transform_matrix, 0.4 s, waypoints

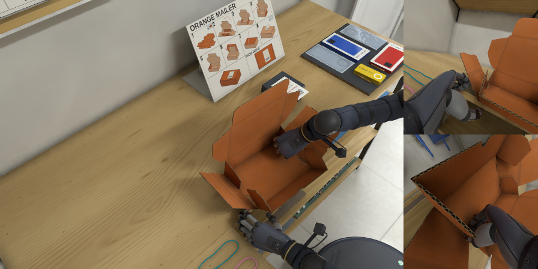R 507 -78 870, 32 -57 -76, 46 79 -41, 0, tips 16 35 125, 21 50 124, 5 47 123, -12 45 121, -27 49 109. L 502 196 867, 54 -71 -46, -84 -42 -35, 62, tips 15 -9 124, 21 -86 125, 4 -85 125, -12 -86 122, -28 -88 110. Base. Camera 406 742 1855, 29 -58 -76, -89 -45 0
right matrix: -0.831 0.458 0.317 0.507 0.218 0.791 -0.572 -0.078 -0.512 -0.406 -0.757 0.870; gripper: 0.000; thumb: 0.016 0.035 0.125; index: 0.021 0.050 0.124; middle: 0.005 0.047 0.123; ring: -0.012 0.045 0.121; little: -0.027 0.049 0.109
left matrix: -0.056 -0.838 0.542 0.502 -0.573 -0.418 -0.705 0.196 0.818 -0.351 -0.457 0.867; gripper: 0.062; thumb: 0.015 -0.009 0.124; index: 0.021 -0.086 0.125; middle: 0.004 -0.085 0.125; ring: -0.012 -0.086 0.122; little: -0.028 -0.088 0.110
base: 0.000 0.000 0.000

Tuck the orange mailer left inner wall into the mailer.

right matrix: -0.835 0.456 0.309 0.505 0.214 0.785 -0.582 -0.079 -0.508 -0.419 -0.753 0.864; thumb: 0.017 0.056 0.117; index: 0.021 0.048 0.124; ring: -0.012 0.046 0.121
left matrix: 0.005 -0.866 0.500 0.501 -0.452 -0.448 -0.771 0.192 0.892 -0.222 -0.394 0.872; index: 0.021 -0.085 0.125; little: -0.028 -0.088 0.109
